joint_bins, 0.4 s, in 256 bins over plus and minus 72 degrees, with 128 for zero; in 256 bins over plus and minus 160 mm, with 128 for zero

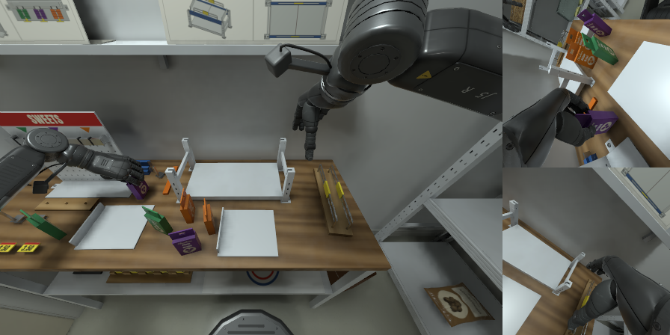R joints 122 40 -82 113 -97 94 -107, 454 -117 311, 0 0 -100, 100 0 0, 96, tips 15 -12 123, 21 106 124, 4 106 125, -13 107 122, -28 104 102. L joints 64 65 -49 74 111 -80 -101, 527 417 86, 38 0 -92, 10 99 4, 18, tips 16 -29 124, 21 -63 126, 4 -61 125, -13 -58 122, -28 -59 109. Torso joints 231. Base. Head 0 37. Camera 128 2 524, 73 0 -68, 0 -100 0

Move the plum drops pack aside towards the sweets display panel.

128 128 128 128 128 128 128 255 128 128 128 128 128 128 128 128 128 128 128 128 128 128 128 127 128 128 128 128 129 128 7 128 128 128 128 128 128 128 128 128 128 128 128 128 128 128 128 128 128 128 128 128
